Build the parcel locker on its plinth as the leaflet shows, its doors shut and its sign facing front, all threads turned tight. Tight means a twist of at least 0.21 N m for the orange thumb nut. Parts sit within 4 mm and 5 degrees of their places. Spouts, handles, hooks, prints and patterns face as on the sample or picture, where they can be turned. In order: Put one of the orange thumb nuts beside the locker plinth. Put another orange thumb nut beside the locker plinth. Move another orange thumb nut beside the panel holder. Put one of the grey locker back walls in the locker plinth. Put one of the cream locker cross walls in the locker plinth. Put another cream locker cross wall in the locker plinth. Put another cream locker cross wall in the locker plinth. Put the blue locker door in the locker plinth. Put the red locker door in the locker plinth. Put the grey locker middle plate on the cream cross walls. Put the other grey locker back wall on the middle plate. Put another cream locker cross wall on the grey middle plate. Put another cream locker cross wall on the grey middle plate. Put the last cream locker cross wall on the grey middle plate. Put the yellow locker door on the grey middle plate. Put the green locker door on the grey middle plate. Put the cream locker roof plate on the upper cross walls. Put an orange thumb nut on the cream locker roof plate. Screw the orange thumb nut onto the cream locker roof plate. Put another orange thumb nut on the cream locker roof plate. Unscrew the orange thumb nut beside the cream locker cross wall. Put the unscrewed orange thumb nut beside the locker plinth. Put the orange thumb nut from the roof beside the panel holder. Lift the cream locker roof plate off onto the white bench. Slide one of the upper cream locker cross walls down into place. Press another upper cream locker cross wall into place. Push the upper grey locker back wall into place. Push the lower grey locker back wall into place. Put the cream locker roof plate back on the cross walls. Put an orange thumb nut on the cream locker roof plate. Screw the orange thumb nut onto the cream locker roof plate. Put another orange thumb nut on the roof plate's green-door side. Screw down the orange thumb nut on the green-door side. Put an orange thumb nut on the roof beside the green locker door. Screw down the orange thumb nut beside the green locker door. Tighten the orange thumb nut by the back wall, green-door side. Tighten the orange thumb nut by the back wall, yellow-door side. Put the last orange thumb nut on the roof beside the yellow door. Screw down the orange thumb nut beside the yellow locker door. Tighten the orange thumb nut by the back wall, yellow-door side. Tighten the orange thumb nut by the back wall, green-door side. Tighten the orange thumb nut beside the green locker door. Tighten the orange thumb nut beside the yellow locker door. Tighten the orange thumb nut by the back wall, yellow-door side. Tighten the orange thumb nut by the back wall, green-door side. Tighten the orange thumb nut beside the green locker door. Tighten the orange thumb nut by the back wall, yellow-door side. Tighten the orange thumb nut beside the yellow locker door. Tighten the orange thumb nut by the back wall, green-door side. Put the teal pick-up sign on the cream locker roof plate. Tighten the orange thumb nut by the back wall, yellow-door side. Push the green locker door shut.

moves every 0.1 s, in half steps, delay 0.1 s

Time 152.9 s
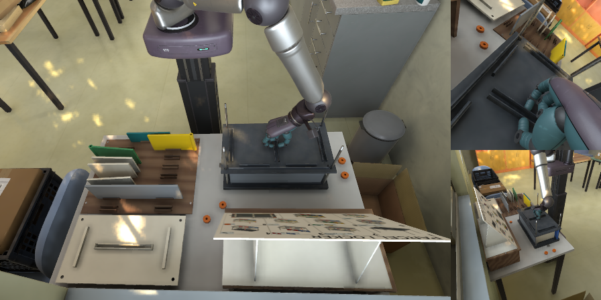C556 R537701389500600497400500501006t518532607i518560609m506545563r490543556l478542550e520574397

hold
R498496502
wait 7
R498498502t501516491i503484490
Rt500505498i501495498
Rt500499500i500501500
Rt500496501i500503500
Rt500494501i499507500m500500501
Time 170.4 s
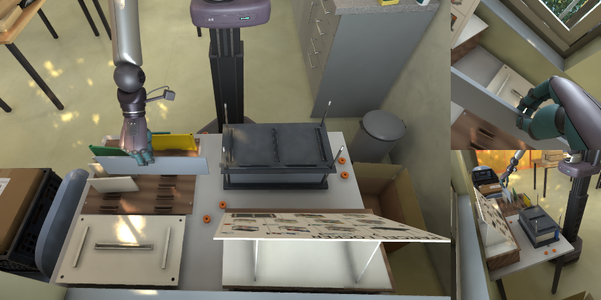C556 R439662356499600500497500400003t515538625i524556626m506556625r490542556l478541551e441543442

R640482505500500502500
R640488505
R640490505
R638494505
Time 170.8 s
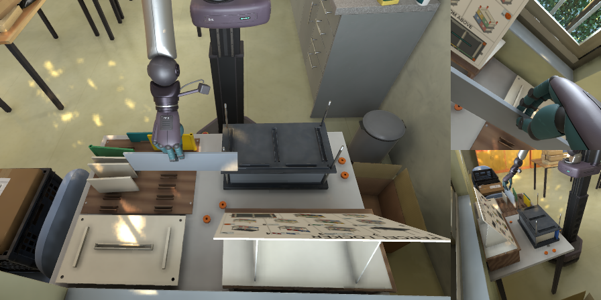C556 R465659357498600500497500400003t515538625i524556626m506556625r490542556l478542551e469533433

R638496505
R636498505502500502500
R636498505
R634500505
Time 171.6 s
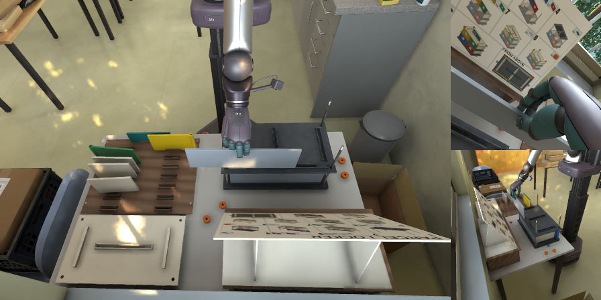C556 R511659358497600501496501400003t515538625i524556626m506556625r490542556l478542551e517533433

R624510504
R608520508
R586536514
R554542525
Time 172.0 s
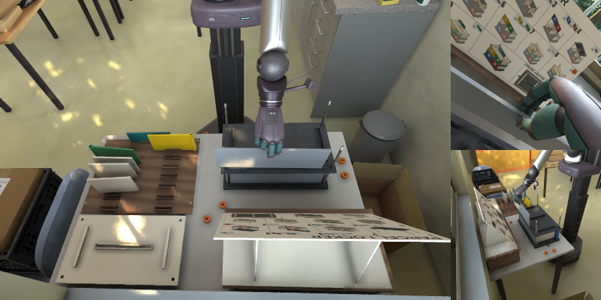C556 R531662358497600500496500400003t515538625i524556626m506556625r490542556l478542551e536540439

R527536535
R509522534
R501510526
hold
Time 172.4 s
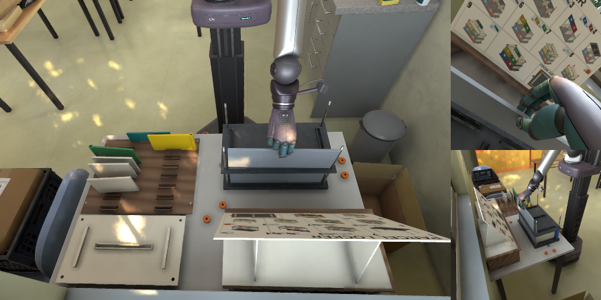C556 R537668363496600500496500400003t515538625i524556626m506556625r490542556l478542551e541543440

hold
R498498502
hold
hold
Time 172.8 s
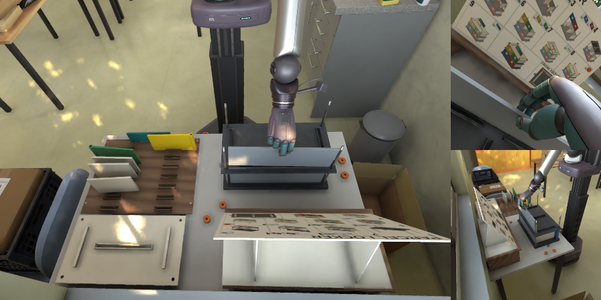C556 R537668364497600500496500400003t515538625i524556626m506556625r490542556l478542551e541543440

hold
R496498502
R494498502
hold
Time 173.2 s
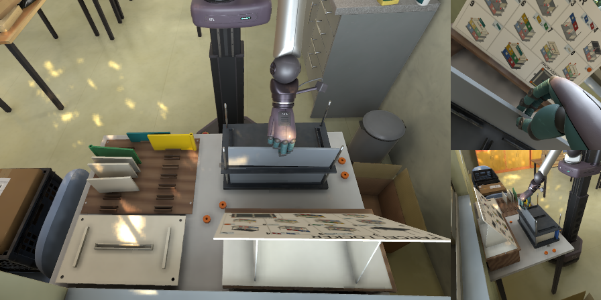C556 R537668364497600500496500400003t515538625i524556626m506556625r490542556l478542551e541543440

hold
hold
R496498510496498500500
R494498518494498498500
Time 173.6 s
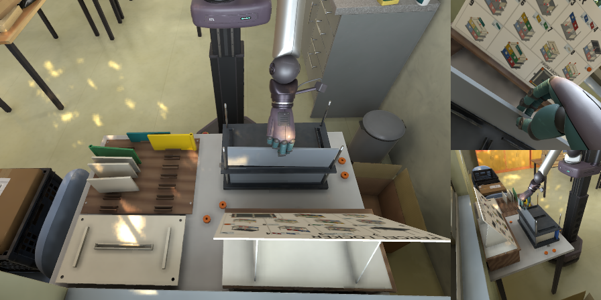C556 R536668364496600500496500400003t515538625i524556626m506556625r490542556l478542551e541543440

R494498522492498498500
R494498520
R498504512496500500500
R498508508498500500500
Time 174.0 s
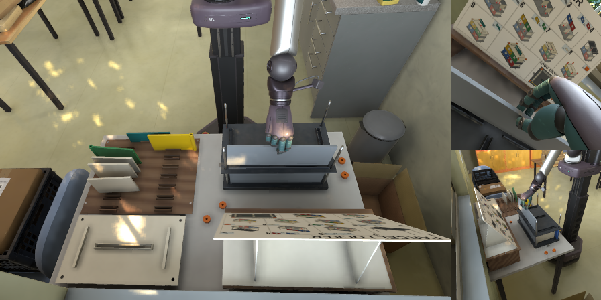C556 R535668366497600496497496400003t515538625i524556626m506556625r490542556l478542551e541542441

R498512504
R500514502
R502512502
R506508502
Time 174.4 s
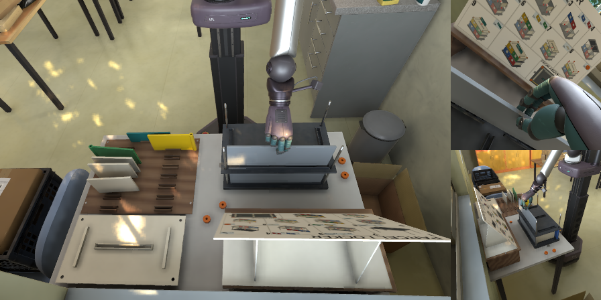C556 R536670367497600496497496400003t515538625i524556626m506556625r490542556l478542551e541543440

R504506502500500498500
R500506502
R494506502500500496500
R492508502498500496500
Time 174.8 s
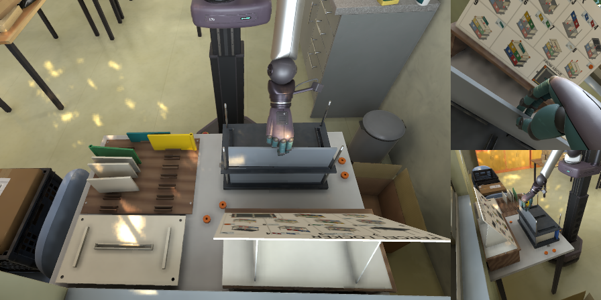C556 R537673367498600496497496400003t515538625i524556626m506556625r490542556l478542551e541545439

R490506502498500494500
R492506504i498492497m499494498r500501500
hold
hold
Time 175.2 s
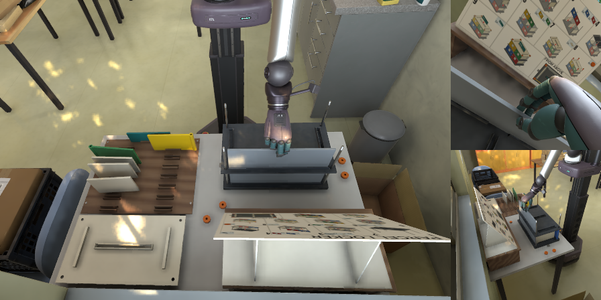C556 R536674367500600495497495400003t515538625i524556626m506556625r490543556l478542551e539545437

hold
R498500502t502510497i499494498m500496498
Rt501503499i500498499m500499499
Rt500499500i500501500m500501500
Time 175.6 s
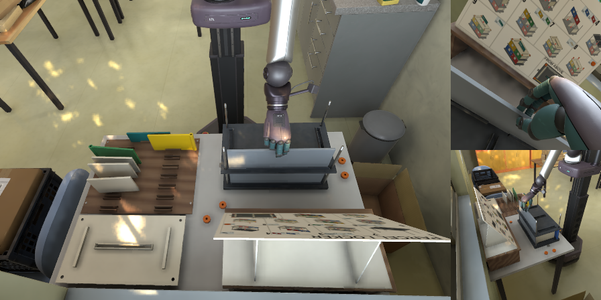C556 R536674367501600495497495400004t516538625i524556626m506557626r490543556l478542551e538545436

Rt500497500i500503500m500503500
Rt500496500i500505500m500505500
hold
Rt500497500i500502500m500502500r500498502l500499502
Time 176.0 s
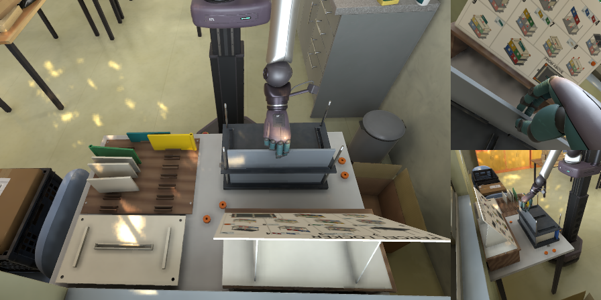C556 R535674367501600495497495400012t516534625i524561626m506561625r490543556l478542551e538545436

Rr500498504
R498494502r500498507l501498505
R498472502i499500500l500499503
R492444502r500500503l501498504
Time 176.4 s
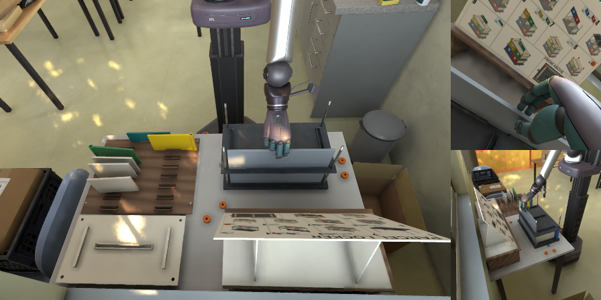C556 R535673367501600495497495400014t516533625i524561626m506562625r490541562l478540555e538545436

R470418501t499500500r500500502l501498503
R440408501r500500502l501499503
R404424500502500500500r500500502
R380448500r500500502
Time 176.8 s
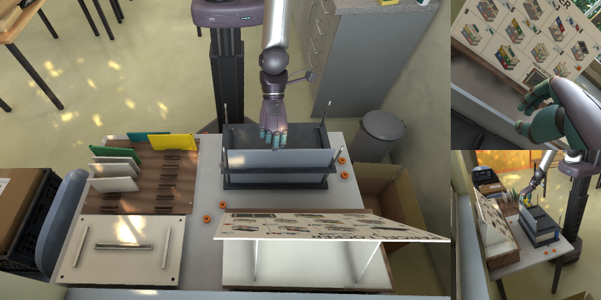C556 R528660366501600495497495400014t515532625i523561626m506561625r490541565l479539559e529533440

R364474499502498500500l500500501
R360490499
R360502499
R360510501502498500500
